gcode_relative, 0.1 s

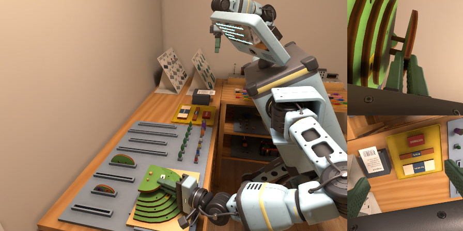R 352 -251 395, 0 0 -100, 0 100 0, 110. L 469 476 93, 94 -34 -5, 5 -2 100, 7. Base. Camera 288 1016 635, 21 -86 -46, -97 -23 -2

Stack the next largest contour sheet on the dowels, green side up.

T2 G91 G1 X0.0 Y0.0 Z-1.0 A0.0 B0.0 C0.0 S0.0
